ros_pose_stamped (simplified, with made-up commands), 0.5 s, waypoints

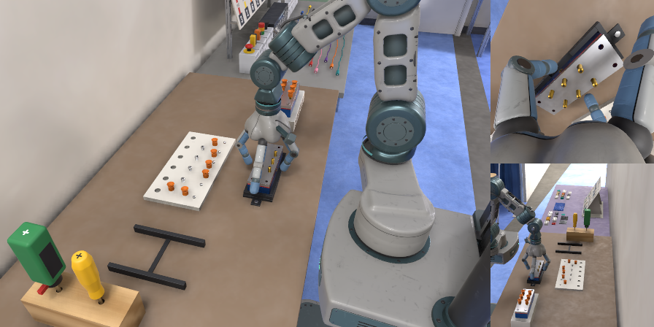R 367 -169 48, 0 -1 -100, 100 6 0, 74, tips 0 -47 158, 121 0 141, 0 47 157, -121 0 141. Base. Camera 164 562 654, 26 -73 -63, -94 -33 -1
pose: {position: {x: 0.3672, y: -0.1693, z: 0.0483}, orientation: {x: 0.686, y: 0.727, z: -0.004, w: 0.005}}
gripper: {position: 0.0740}
thumb: {thumb_x: 0.0000, thumb_y: -0.0465, thumb_z: 0.1576}
index: {index_x: 0.1215, index_y: 0.0000, index_z: 0.1405}
middle: {middle_x: 0.0000, middle_y: 0.0465, middle_z: 0.1574}
ring: {ring_x: -0.1214, ring_y: 0.0000, ring_z: 0.1406}
base: {forward: 0.0000, left: 0.0000, turn_left: 0.000}

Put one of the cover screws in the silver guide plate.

pose: {position: {x: 0.3677, y: -0.1691, z: 0.0872}, orientation: {x: 0.684, y: 0.729, z: -0.002, w: 0.003}}
thumb: {thumb_x: 0.0000, thumb_y: -0.0464, thumb_z: 0.1576}
index: {index_x: 0.1238, index_y: 0.0000, index_z: 0.1387}
ring: {ring_x: -0.1237, ring_y: 0.0000, ring_z: 0.1387}
base: {forward: 0.0002, left: 0.0000, turn_left: -0.001}
